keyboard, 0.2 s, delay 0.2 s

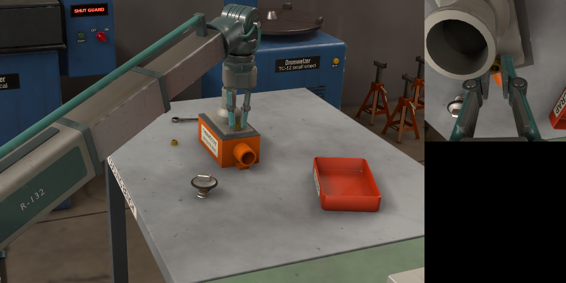R 67 531 1337, 0 100 0, 100 0 10, 13. Base. Camera 635, 1 40 92, 100 -2 0

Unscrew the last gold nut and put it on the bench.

> q23 x13
